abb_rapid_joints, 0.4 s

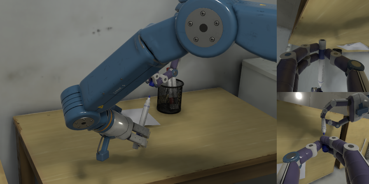R joints 143 -2 105 58 -33 -104, 593 -111 971, 26 46 -85, 48 70 53, 0, tips 0 -9 145, 12 2 144, -12 11 147. L joints 100 -6 53 57 -73 145, 606 -14 852, -24 -77 -60, 97 -22 -10, 8, tips 0 11 145, 12 -14 146, -12 -14 146. Torso joints 711. Camera 299 863 1330, 31 -88 -36, -94 -34 4
T_ROB_R: MoveAbsJ [142.7,-1.5,104.6,58.4,-33.4,-104.0], vmax, fine, tool0;
T_ROB_R: g_MoveTo 0.0;
T_ROB_R: Set_thumb [0.0,-9.1,144.8];
T_ROB_R: Set_index [11.5,2.1,144.4];
T_ROB_R: Set_middle [-11.5,11.3,147.0];
T_ROB_L: MoveAbsJ [100.0,-6.2,53.0,56.8,-72.8,144.7], vmax, fine, tool0;
T_ROB_L: g_MoveTo 8.4;
T_ROB_L: Set_thumb [0.0,11.2,144.8];
T_ROB_L: Set_index [11.5,-14.3,146.0];
T_ROB_L: Set_middle [-11.5,-14.2,145.9];
Set_torso [711.2];

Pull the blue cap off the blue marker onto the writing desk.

T_ROB_R: MoveAbsJ [137.8,-2.2,95.8,45.7,-34.5,-97.8], vmax, fine, tool0;
T_ROB_R: Set_thumb [0.0,-1.3,141.5];
T_ROB_R: Set_index [11.5,5.6,146.1];
T_ROB_R: Set_middle [-11.5,-2.6,141.0];
T_ROB_L: MoveAbsJ [100.6,-6.6,52.0,56.4,-71.9,138.6], vmax, fine, tool0;
T_ROB_L: g_MoveTo 0.0;
T_ROB_L: Set_thumb [0.0,-6.0,135.5];
T_ROB_L: Set_index [11.5,0.4,140.1];
T_ROB_L: Set_middle [-11.5,-0.3,140.1];
